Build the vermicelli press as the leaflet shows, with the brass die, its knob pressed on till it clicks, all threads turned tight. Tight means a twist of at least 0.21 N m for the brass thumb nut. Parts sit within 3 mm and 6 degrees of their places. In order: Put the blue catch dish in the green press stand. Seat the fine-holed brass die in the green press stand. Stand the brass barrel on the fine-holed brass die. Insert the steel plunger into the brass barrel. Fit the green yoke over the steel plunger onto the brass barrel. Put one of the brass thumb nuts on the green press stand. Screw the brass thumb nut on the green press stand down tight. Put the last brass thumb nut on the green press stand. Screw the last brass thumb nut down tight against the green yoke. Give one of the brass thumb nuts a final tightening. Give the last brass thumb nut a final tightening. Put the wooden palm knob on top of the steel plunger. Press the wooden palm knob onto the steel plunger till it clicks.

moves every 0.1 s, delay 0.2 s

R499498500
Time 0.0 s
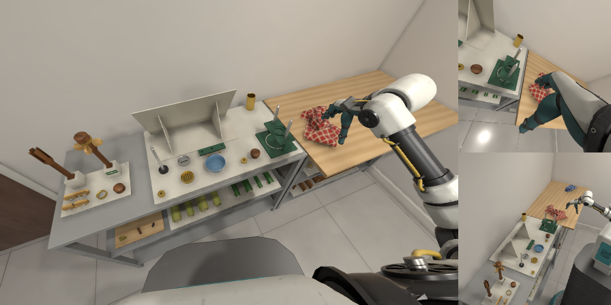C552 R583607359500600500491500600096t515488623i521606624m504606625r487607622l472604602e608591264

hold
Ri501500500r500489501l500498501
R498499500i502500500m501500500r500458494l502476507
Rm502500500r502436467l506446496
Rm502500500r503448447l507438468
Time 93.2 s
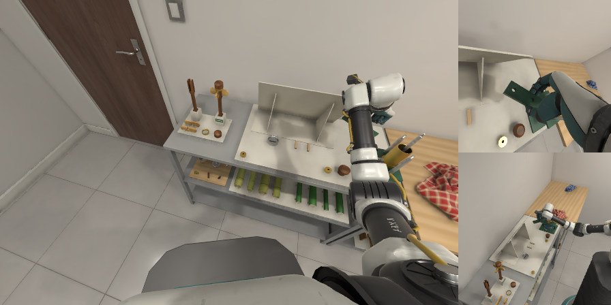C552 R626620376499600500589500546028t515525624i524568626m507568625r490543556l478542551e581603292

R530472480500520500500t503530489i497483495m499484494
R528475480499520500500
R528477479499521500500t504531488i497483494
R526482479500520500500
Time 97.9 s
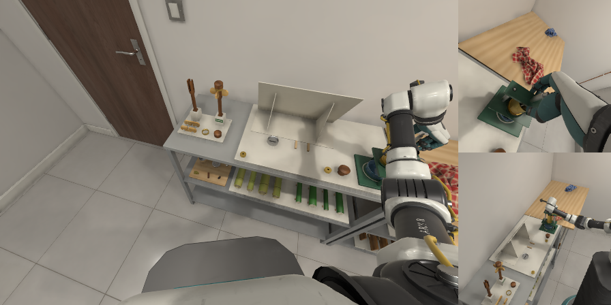C552 R658623352499600504596502472028t515525624i523568626m506568625r490543556l478542551e593594289

R499502499
R499503499
R498502499
R498500498
hold
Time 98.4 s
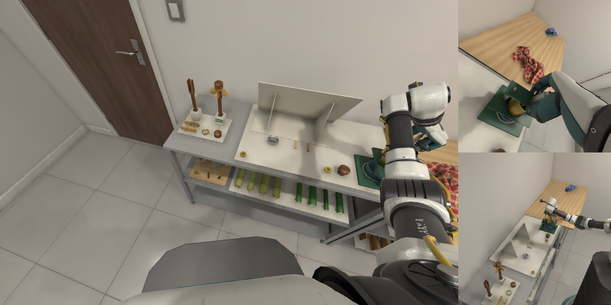C552 R658625352499600504596502472028t515525624i523568626m506568625r490543556l478542551e592594289

R499497498
hold
hold
R499498499t501518495i499490497m500491497
Rt501500500i500499500m500499500
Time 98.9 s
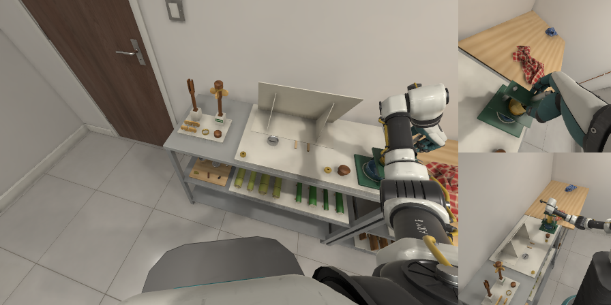C552 R658626352499600504596502472028t515525624i523568626m506568625r490543556l478542551e592594289

Rt500498500i500502500m500502500
Rt500497500i500505500m500505500
Rt500491500i500511500m500511500r500499502l500499501
Rt500488500i500512500m500513500r501497503l500500503
Rt500492500i500507500m500508500r500498506l500499504
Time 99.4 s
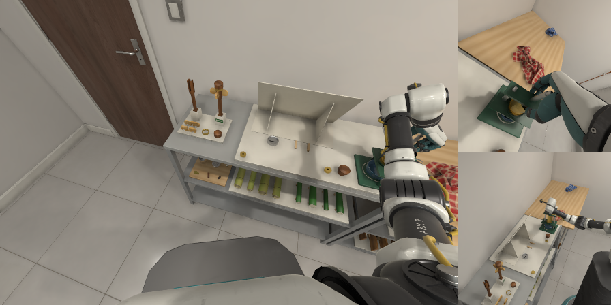C552 R658626353499600504596502472033t515522624i523570626m506570625r490543556l478542551e592594289

Rt500497500r500499504l501497504
Rt500501500m500499500r500500503l501498505
Rr500500502
Rr500500502
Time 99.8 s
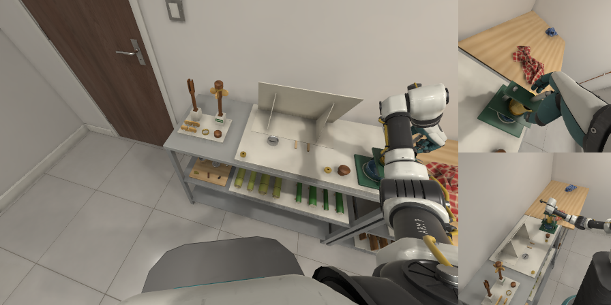C552 R658626353499600504596502472054t515512624i523581626m506581625r490540561l478540555e592594289

Rr500500502l500500502
R498493498r500500502
R498485498r500500502
R499473498r500500502
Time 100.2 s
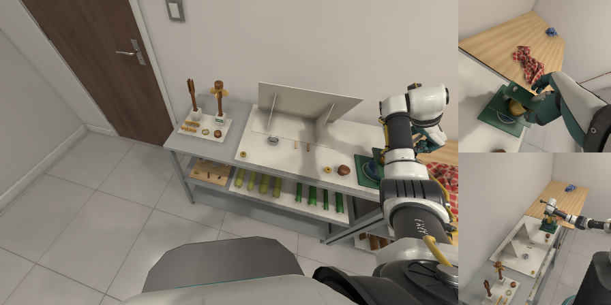C552 R658626352499600504596502472052t515513625i523581626m506580625r490540564l479539559e592594289

R499461499
R499457499500498500500
R499461499500494500500
R498471499499489500500
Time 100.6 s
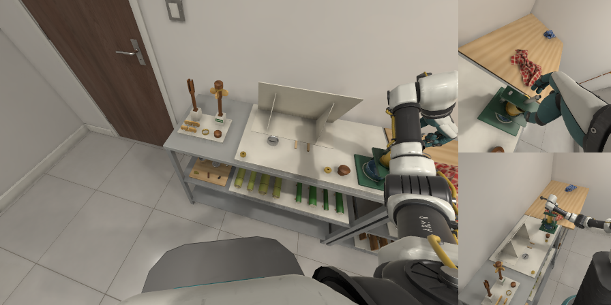C552 R658615352499600504596502472052t515513625i523581626m506580625r490540566l478539560e593591290

R497480500499484500500
R496486501499481500500
R494489502499479500500
R493489503499479500500
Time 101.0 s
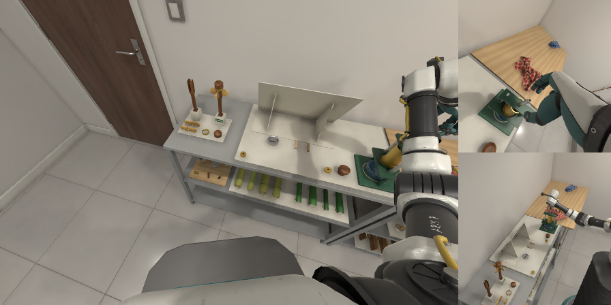C552 R657604353499600502599501489052t515513625i523581626m506580625r490540566l478539560e596588289

R491491503499480500500
R489492505499480500500
R487492506499480499500
R485493507499479499500
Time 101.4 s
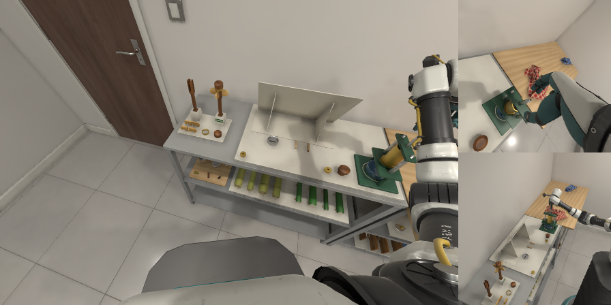C552 R655601354499600500598501518052t515513625i523581626m506580625r490540566l478539560e601588283

R484494507499480499500
R482495508499480500500
R480496508499480500500
R477498509499480499500
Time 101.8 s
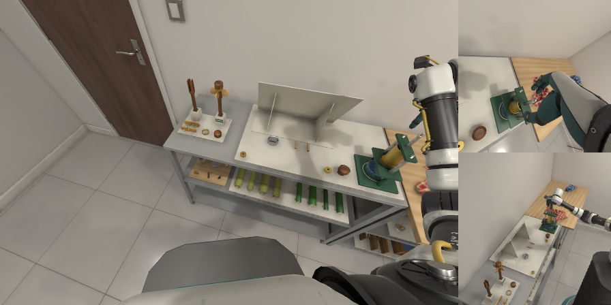C552 R649599358500600498589501545052t515513625i523581626m506580625r490540566l478539560e604587278

R475500509499480499500
R474501510499480499500
R472502510499479499500
R469504510499479499500
